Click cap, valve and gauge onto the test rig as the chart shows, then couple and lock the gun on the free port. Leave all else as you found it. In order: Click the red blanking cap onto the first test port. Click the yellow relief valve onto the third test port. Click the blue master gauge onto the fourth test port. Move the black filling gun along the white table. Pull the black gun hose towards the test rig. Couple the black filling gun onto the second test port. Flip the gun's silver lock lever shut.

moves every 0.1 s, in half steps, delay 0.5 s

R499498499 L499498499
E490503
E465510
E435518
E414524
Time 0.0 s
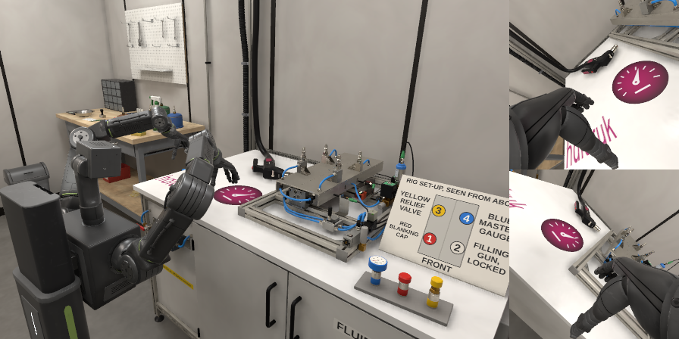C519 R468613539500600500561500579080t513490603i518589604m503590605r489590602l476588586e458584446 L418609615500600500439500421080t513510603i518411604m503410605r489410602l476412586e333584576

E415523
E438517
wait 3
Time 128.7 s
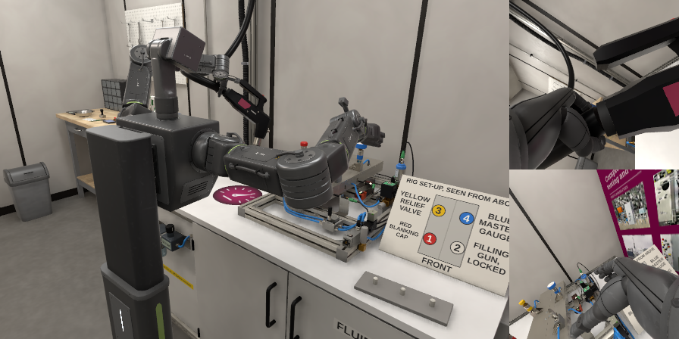C519 R578561508496543590600500504080t513490603i518589604m503590605r489590602l476588586e520556402 L460546648477589540486537408010t509484602i518458605m504466603r491461599l477451591e393510587

hold
Rr500496501
Ri501500500m501500500r500476499l501487505
Ri502500500r501449481l504461502
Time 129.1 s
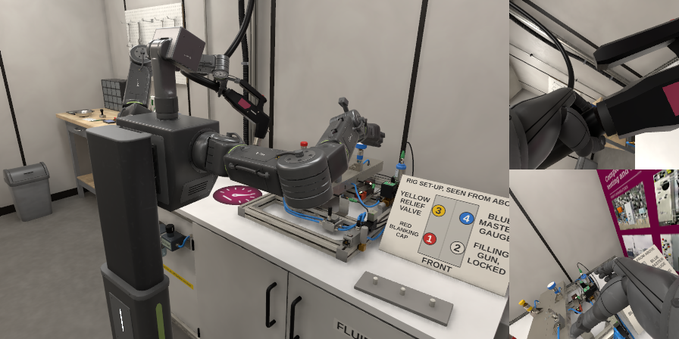C519 R578561508496543590600500504080t513490603i518589604m503590605r489590602l476588586e520556402 L460546648477589540486537408010t509484602i518458605m504466603r491461599l477451591e393510587

Rm502500500r502450459l506447481
Rr503471459l504460462
Rl503484464
Rl501499483
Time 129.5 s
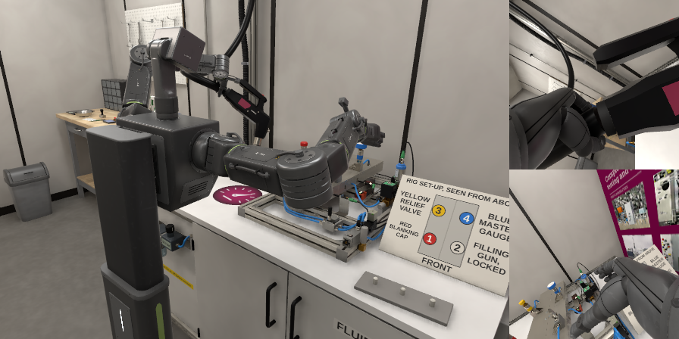C519 R578561508496543590600500504080t513490603i518589604m504590605r489582603l477585587e520556402 L460546648477589540486537408010t509484602i518458605m504466603r491461599l477451591e393510587

Rr500500495l501500495
R499498499t500501500i500499500m500499500l500500497 L503484489499504499500
R501498504499498501500r500501497 L517478477500510497500
R505496512497494503500i500498501 L530470462502518493500
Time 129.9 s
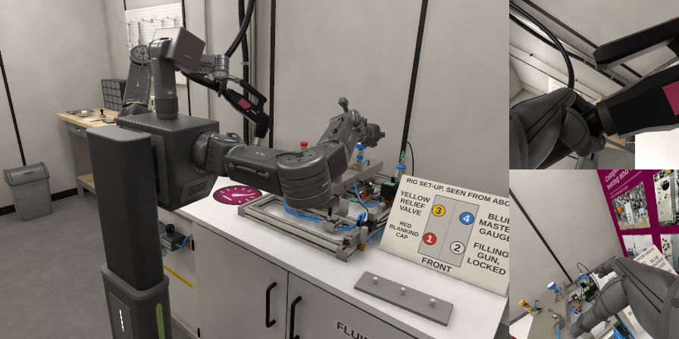C519 R578561508496543590600500504080t513490603i520589604m505590605r492533561l482532557e520556402 L460546648477589540486537408010t509484602i518458605m504466603r491461599l477451591e393510587

R509496519497492506500t500502501m500497500 L543462447502526490500l500501500
R513498526495490507500t500504501i500496501m500496500 L552458438503532489500e486492491
R516498532494488508500t500509502i500496501m500498500 L556458434503534489500e489490491
R518498540493486510500t500503501i501500500m500499500 L561458433505536487500l500501500e493490490
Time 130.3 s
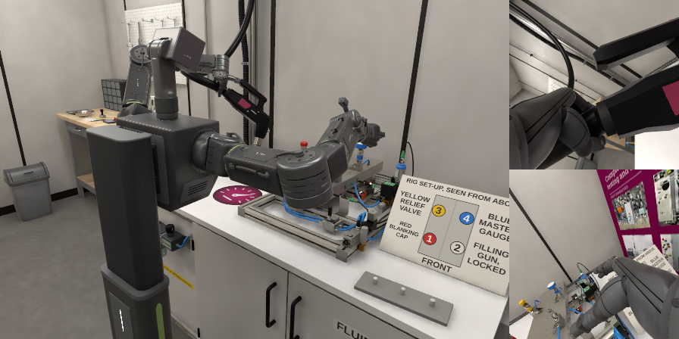C519 R578561509496543590600500504080t513490603i520588604m505589605r492534556l482532550e521556402 L461545647478589541485538409010t509484602i518458605m504466603r491461599l477452591e393510587

R518496549491484511500t500503500i500497500m500495500 L564460430503536486500e499490490
R518498554491484511500t500513501i500494501m500492500r500500499l500501499 L566462430503536486500e503492492
R516500559490484509500t500499500i500500499m500499500r500499500l500501500 L571466429502536487500e510494493
R513502559490484509500t500501499i500498499m500497500 L572470431501534486500i495531481l500501500e517494495
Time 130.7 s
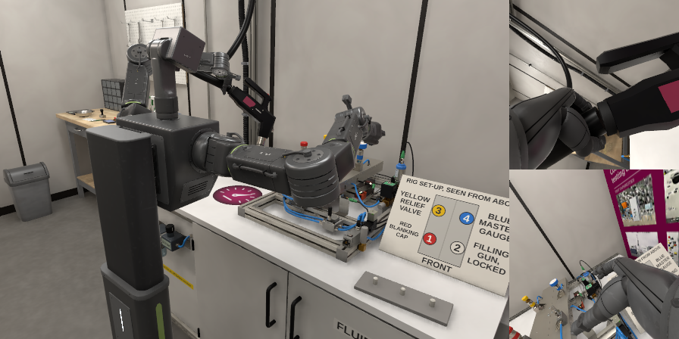C519 R580560512491545589600503509079t513493604i520585606m505586605r492534556l482532550e525557405 L468541641488588545475541412010t509484602i518457605m504467602r491461599l477453591e392509586

R512504560491484511500i500498499m500496500 L575474431501532486500m501507495e526496498
R509504560493486510500t500500499i500495500 L578476431501532486500e531502504
R508506558494488508500t500502499i500496500m500496500 L578480434499530487500e537506507
R505508558493488507500t500511501i500493501m500495500r500501499 L580482440498530489500i495534480l500501500e542504505
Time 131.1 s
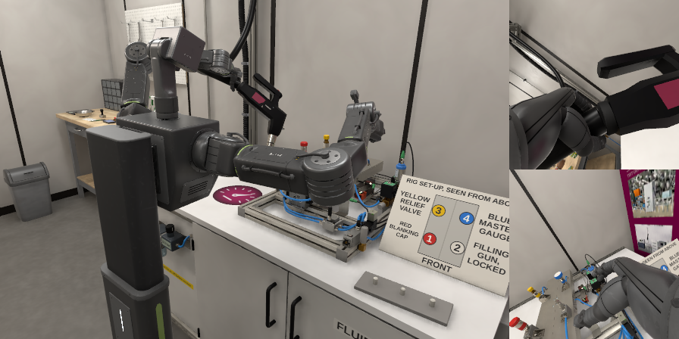C519 R584561522479549585598511518065t513503606i520580606m505580605r492534555l482533549e536560416 L481536629506586550461548422010t511484602i518456606m504467602r491461599l477454591e392507585

R503510557493488507500t500501500i500499500m500499500r500501500 L584482444498528489500e548504502
R501510554495490507500t500502500i500499500m500499500 L584486450498526491500e555504501
R498510554495490507500t500507500i500496500m500496500r500500499l501500499 L584488461497524494500e559506500
R498510554495492507500t500499500i500501500m500499500r500499500l501499500 L582490471497522497500i495535479l500501500e562508497
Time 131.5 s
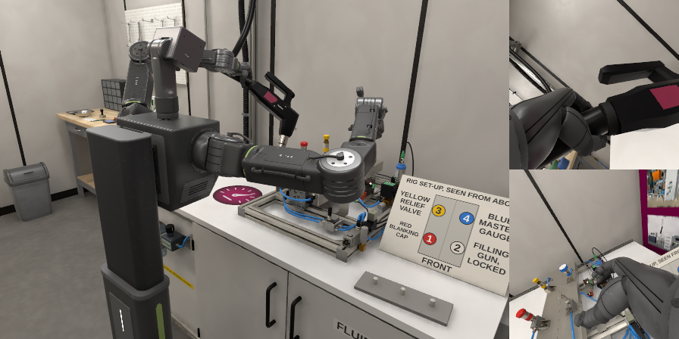C519 R586562532468551580595518526063t513501605i520577605m505576605r492533556l482533550e545564427 L495534619521584550453554430010t512484602i518454606m504468601r491461599l477454591e397507585

R498510551494492505500t500499500i500499500 L580488475496520496500e562512497
R497508544496494504500r500500501 L579488473494520497500e561516498
R494504535497494503500 L572492480494518500500e561518498
R494504532497494503500 L568494489496516501500l500501500e560520497
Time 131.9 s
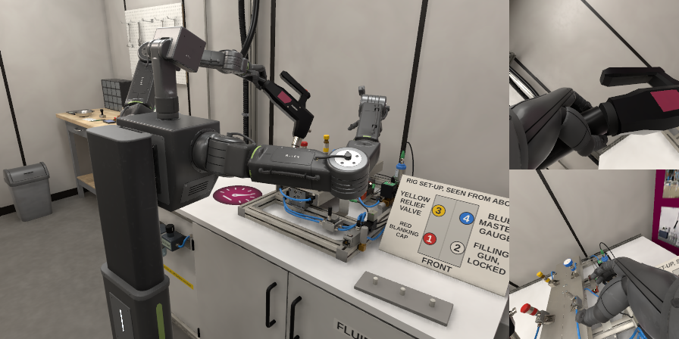C519 R587564541461553576592523532054t513506605i520574605m505573605r492534555l482533550e550566438 L510533611533582547447557437011t513484602i518453607m504468601r491461599l478455591e406507584

R495504527 L558494490494516500500e551518496
R495502515 L543492490494514500500e537518499
L522492491e520512501
Le508508503
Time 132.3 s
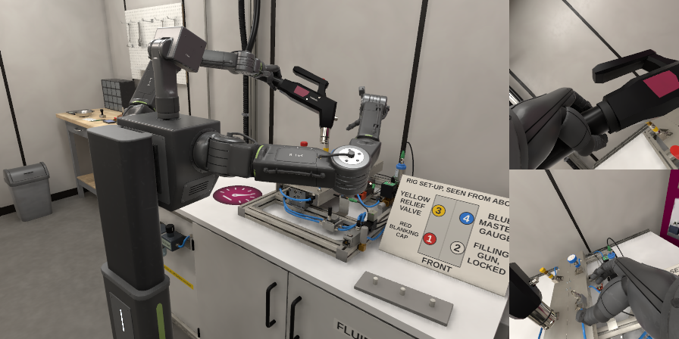C519 R587566549456553572590527535055t513505605i520573605m505573605r492533556l483532550e553567447 L524533607538581544444558441011t513484602i518453607m504469601r491461599l478456591e417509583

Le500506506
Le497504506
hold
hold
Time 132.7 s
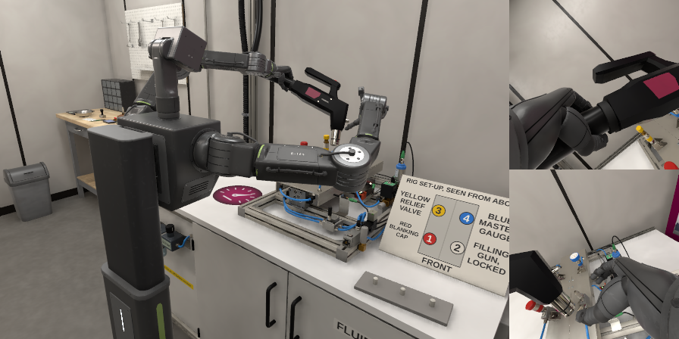C519 R587567553454554571589528536055t513505605i520573605m505573605r492534556l483532550e554567450 L534534606540581542441558444011t513484602i518453607m504469601r491461599l478457591e425511581

hold
R494496497
R492494497
R490494495
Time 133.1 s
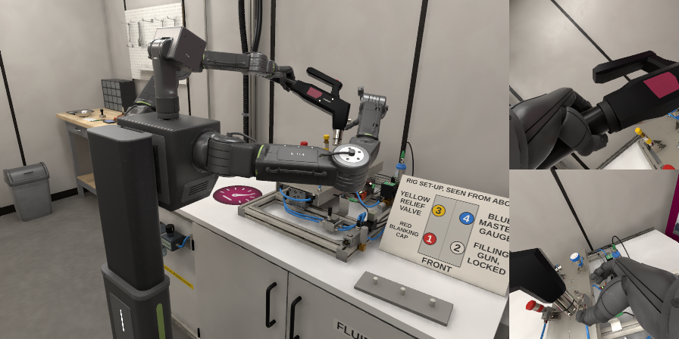C519 R587567553454554571589528536055t513505605i520573605m505573605r492534556l483532550e554567450 L534534606541581542442559444011t513484602i518453607m504469601r491461599l478457591e426511581

hold
hold
hold
hold
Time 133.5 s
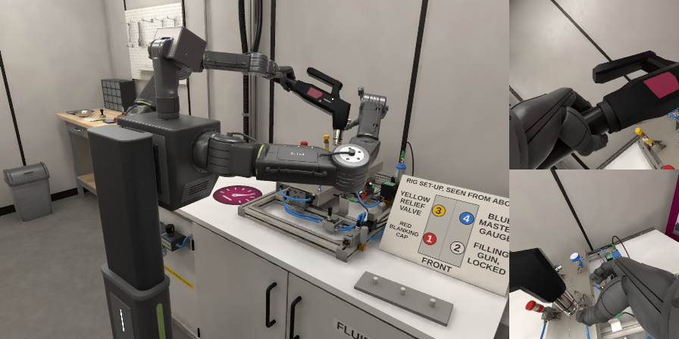C519 R587567553454554571589528536055t513505605i520573605m505573605r492534556l483532550e554567450 L535534606541581542442559444011t513484602i518453607m504469601r491461599l478457591e426511581

hold
R484504521494498500500i500501500m500501500
R473514544490496498500t500499500
R459526568486494497500
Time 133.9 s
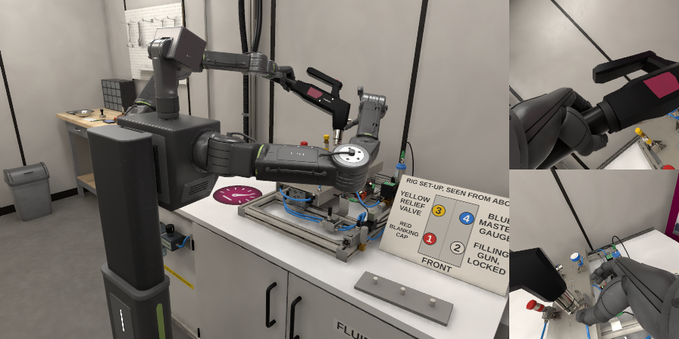C519 R586567553454554571589528536055t513505605i520573605m505573605r492534556l483532550e554567450 L534534606541581542442559444011t513484602i518453607m504469601r491461599l478457591e426511581

R454536577486494497500
R452540572t500504500i500498500m500497500r500500499
R457540559t500500499i500499500m500499500r499500500
R461536544499498499500t500504500i500498500m500497500r500500499
R469528531t500499500i500501500m500501500r500500501
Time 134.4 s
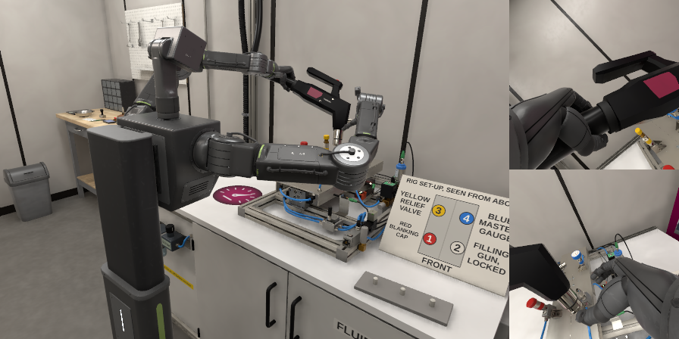C519 R583569558453557567588529537056t513505605i520574605m505574605r492534556l483532550e555567455 L534534606541581542442559444011t513484602i518453607m504469601r491461599l478457591e426511581

R477518519r500501500
Ri500501500m500501500
hold
Rt500502500i500498500m500497500
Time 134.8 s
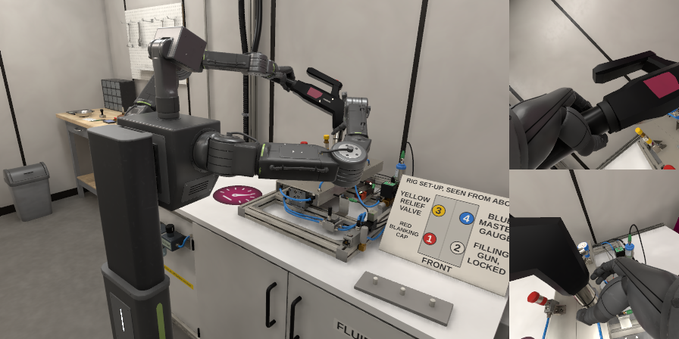C519 R577576569452560564588530537053t513507604i520572605m505572605r491533555l482532550e555569463 L534534606541581542442559444011t513484602i518453607m504469601r491461599l478457591e426511581

Rt500504500i500496500m500495500
Ri500496500m500495500
Rt500504500i500496500m500495500
Rt500504500i500495500m500495500
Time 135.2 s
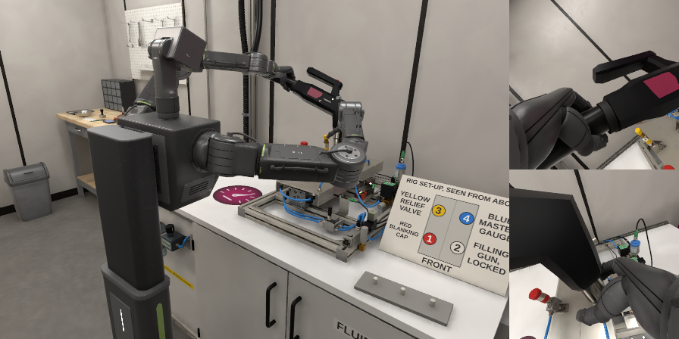C519 R575579572452561563588530538054t513506605i520573605m505573605r492534555l482532550e555570465 L534534606541581542442559444011t513484602i518453607m504469601r491461599l478457591e426511581

Rt500504500i500495500m500495500
Rt500504500i500495500m500495500
Rt500504500i500495500m500495500
Rt500504500i500495500m500495500
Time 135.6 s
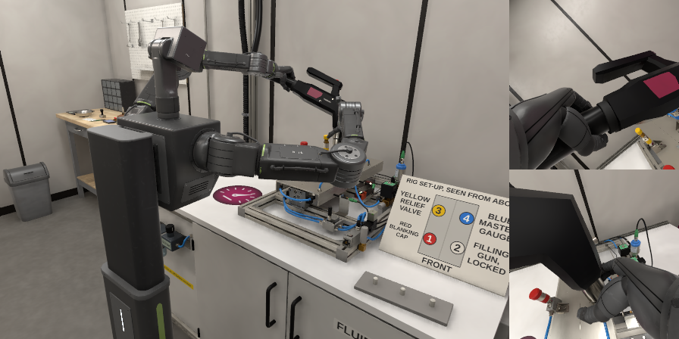C519 R575579572452560564588530538046t513510605i520569605m505567605r492534555l482532550e555570465 L534534606541581542442559444011t513484602i518453607m504469601r491461599l478457591e426511581

Rt500505500i500494500m500501500
Rt500505500i500494500m500501500
Rt500505500i500494500
Rt500505500i500499500
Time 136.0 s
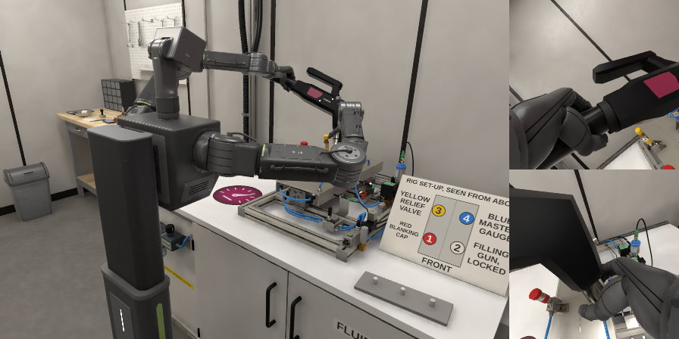C519 R575579572452560564588530538036t513514605i520563606m505563605r492534555l482532550e555570465 L534534606541581542442559444011t513484602i518453606m504469601r491461599l478457591e426511581

Rt500505500
Rt500505500
Rt500505499i499494499m500496499
Rt500513496i499488497m500492498r500500498l500500498
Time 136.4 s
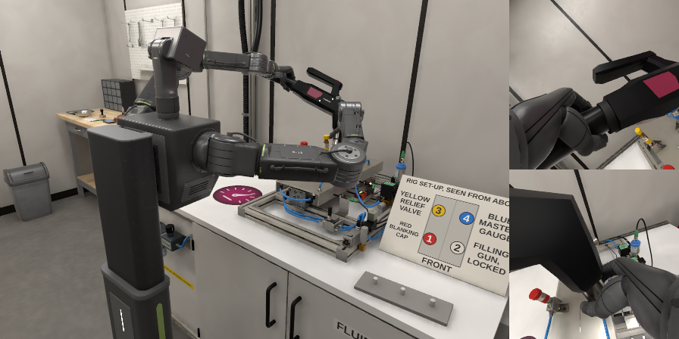C519 R575579572452560564588530538026t513520605i520556606m505562606r492534555l482532550e555570465 L534534606541581542441559444011t513484602i518453606m504469601r491461599l478457591e426511581

Rt501520492i498485495m500489496
Ri499487496r500500498l501500498
Rt502521492i498488496m499491497r500500498l501500498
Rt502522491i498487496m499491497r500500498
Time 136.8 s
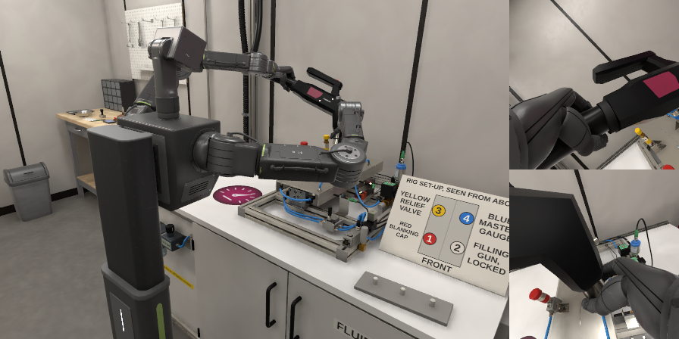C519 R575579572452560564588530538023t513524605i520557606m505561605r492534555l482532550e555570465 L534534606541581542441559444011t513484602i518453606m504469601r491461599l478457591e426511581

Rr500500498l500500498
Rt502525490i498486496m500490497r500500498l500500498
Rt503525489i498486495m500490496r500500498
Rr500500498l500501498
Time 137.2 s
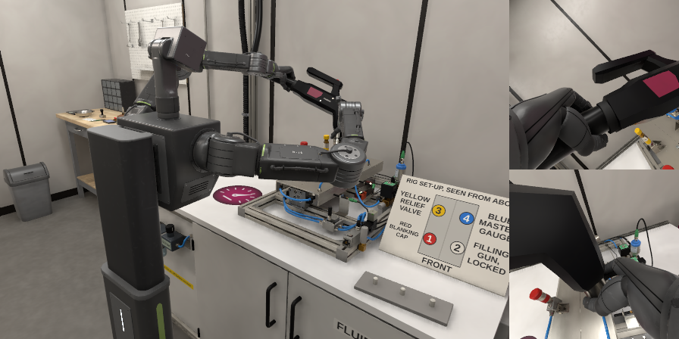C519 R575579572452560564588530538015t513527604i520552604m505557604r492534553l483533547e555570465 L535534606541581542442559444011t513484602i518453606m504469601r491461599l478457591e426511581

R497498503503502497500r500500498 L489490497
R501500513510506493500 L487492495
R506504524519510491500 L486494494
R511506536526514487500r500501499l500501499 L486496494e493504507
R512508543532516484500 L486498491e493504507
R512508546533516483500 L486498491e493504507
R511510547535516482500r500501499l500501500 Le494502505
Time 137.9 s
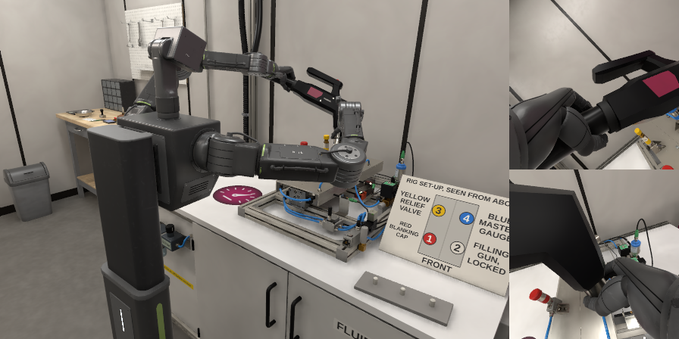C519 R575579573453560565588529537013t513528603i519552604m506556604r492534549l482533544e555571465 L535534605541581542442559444011t513484602i518453606m504469601r491461599l478457591e426511581

R509508546535516482500 L489494491
R507506540530516486500 L490494493
R506504530525514488500e493528522 L489494491497506506500t504453478
R502502520517510492500 Le497504506
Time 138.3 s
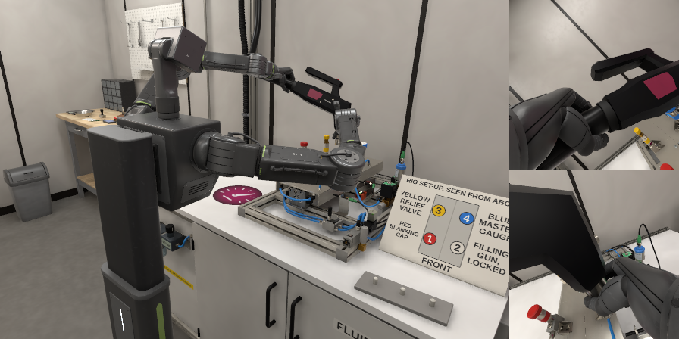C519 R578580580463552577593516534013t512528603i519551604m506555604r492535548l482534543e555575467 L534535605542581542442559444012t514485602i518451607m504469601r491461599l478457591e425511582

R500500508510506496500 L489492494e497504506
Le497504506
Le497504506
Le497502503
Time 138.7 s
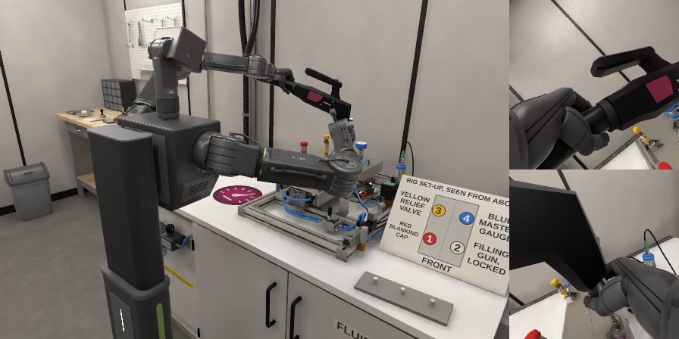C519 R581582587473541587596503529012t513528603i519551604m506554604r492536548l482535543e554580470 L534536604542581542442559444013t516485602i518450607m504469601r491461599l478457591e425511582

hold
hold
hold
hold
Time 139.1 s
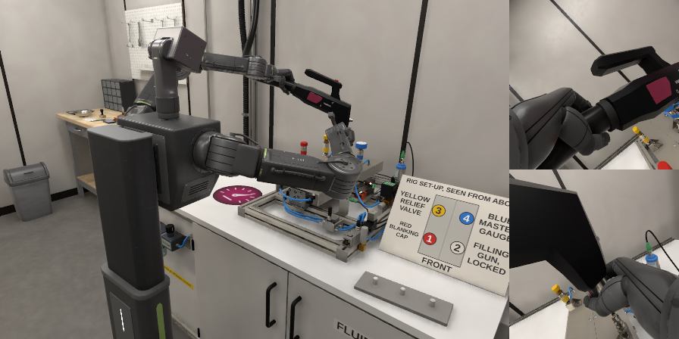C519 R581582589475538589596500527011t513528603i519550604m506553604r492537548l482535543e554581470 L533536604542580542442559444013t516485602i518450607m504469601r491461599l478457591e425511582

R500496506 L496484498
R504494510 L500482503
R504496510 L500482503e506506503
R500496506i499489496m499494497 Le501506504
Le498504504
Le497504506
Le497502506
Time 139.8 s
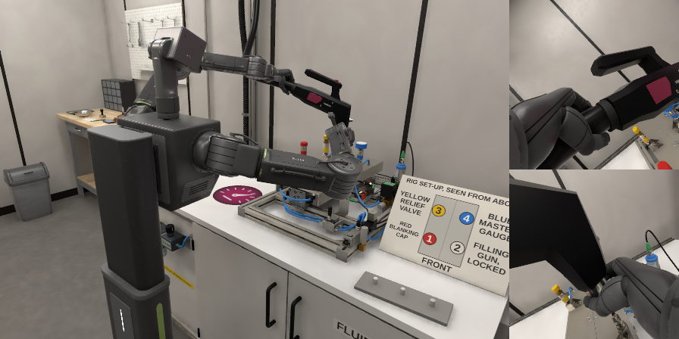C519 R581582589475538589596500527011t513528603i519550604m506553604r492537548l482535543e553581472 L534536604542581542442559444013t516485602i518450607m504469601r491461599l478457591e425511581

Le497504506
Le498504504
Le498504504
Le497502503
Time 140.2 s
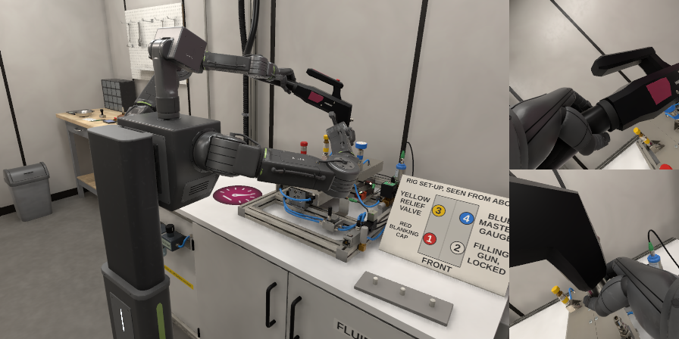C519 R582582591475538589596500527011t513528603i520550604m505553604r492537548l482535543e553581472 L535536605542581542442559444013t516485602i518450607m504469601r491461599l478457591e426512581

hold
R497504497 L492496494
R497518497 L492510494e500510511
R499532499 L492524494e499514514
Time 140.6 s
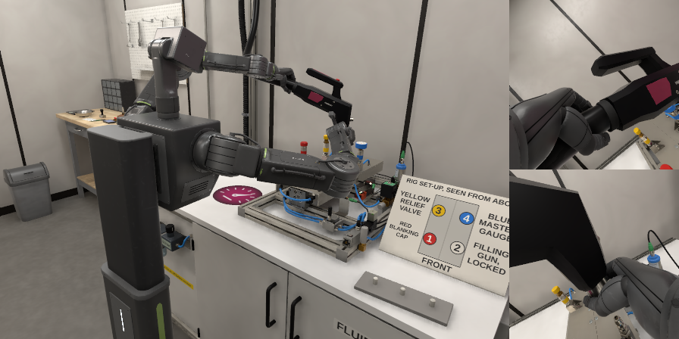C519 R582582590475538589596500527011t513528603i520550604m505553604r492537548l482535543e553581473 L535535605542581542442559444013t516485602i518450607m504469601r491461599l478457591e426512581

R497542500 L492534497e501516516
R497544500 L492534497e501516516
R496542498 L492532497e499514514
R494536497 L490528495e501512513
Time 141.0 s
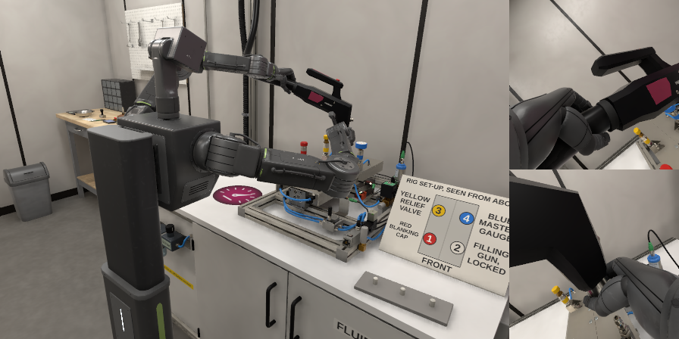C519 R582583590475538589596500527011t513528603i520550604m505553604r492537548l482535543e553581472 L535536605542581542442559444013t516485602i518450607m504469601r491461599l478457591e426512582

R494532497 L490524495e500512511
R496530498 L490522495m501506496e500512511
R496528498t501525489i498490497 L490518495e501512510
R496522498 L490512495e500508508
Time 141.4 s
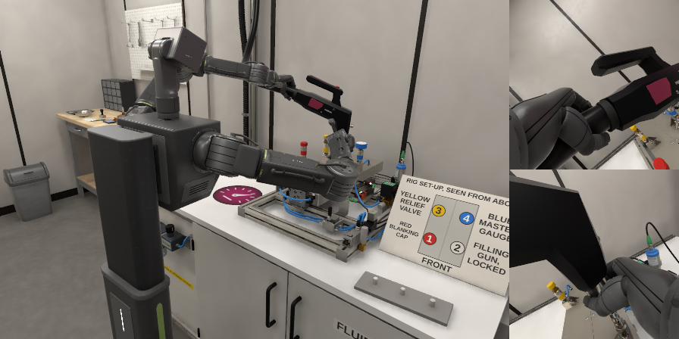C519 R582590591475538589596500527011t513528603i520550604m505553604r492537548l482535543e553585472 L535544605542581542442559444013t516485602i518450607m504469601r491461599l478457591e427514583

L490504495e498506507
Le497502506
Le496502504
Le496500501
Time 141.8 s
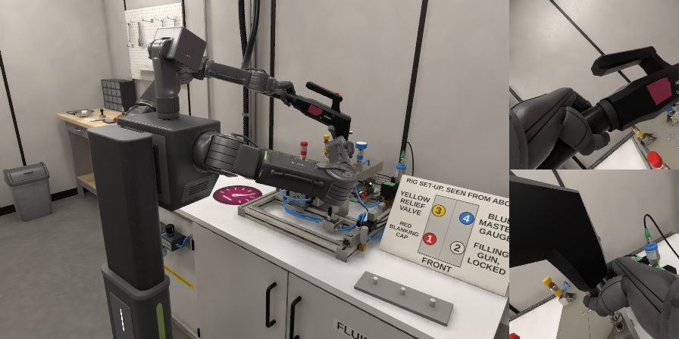C519 R582596591475537589596500527011t513528603i520550604m505553604r492537548l482535543e552587472 L535549605542581542442559444013t516485602i518450607m504469601r491461599l478457591e427516585

Le496500501
Le496500501
Le497500503
R496498498t503529486i498486495m500491496 Le497502503
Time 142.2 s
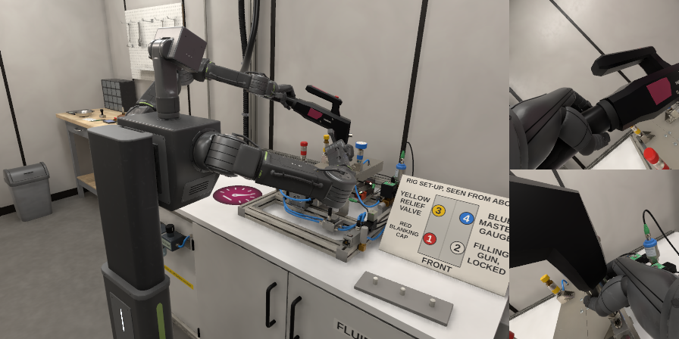C519 R582598591475537589596500527011t513528603i519551604m505553604r492537548l482535543e551588472 L535551605542581542442559444013t516485602i518450607m504469601r491461599l478457591e428516585

R496508498t505540474i497479490m499485492 L490498495e497504506
R496518498t506541473m499484492 L490508495e500508508
R497524497t506542471i497478490m499483491 L490516495e501510510
R497526497i497480491 L492516497e501510510
R497524497 L490512495e500508508
R496524496 L490506495e500506506
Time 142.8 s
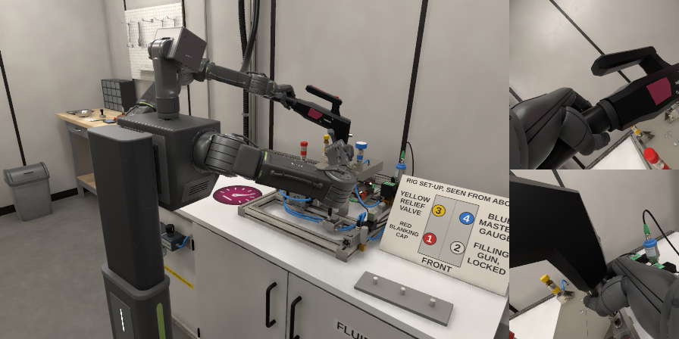C519 R582598591475537589596500527011t513528603i519550604m505553604r492537548l482535543e551589472 L535551605542581542442559444013t516485602i518450607m504469601r491461599l478457591e428517585

R496520496 Le498504504
R496520496 L490492495e494500503
R497524497 Le494500503
R497530497t506542472i497478490m500483490 Le494500503
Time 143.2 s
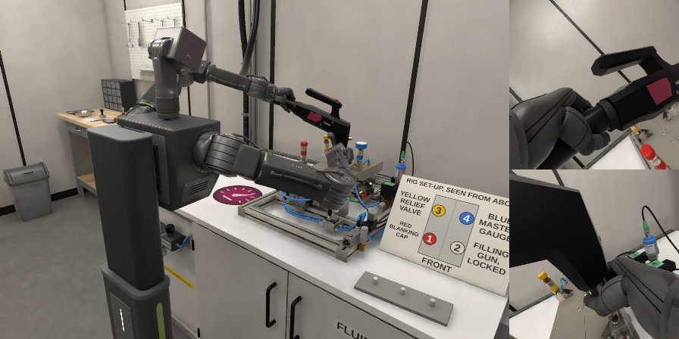C519 R582602591475538589596500527009t513528603i519549603m504552604r492537547l482535543e551591472 L535555605542581542442559444013t516485602i518450607m504469601r491461599l478457591e429518586

Le493500504
Le493500504
R499514499 Le491500502
R497502497 Le491500502
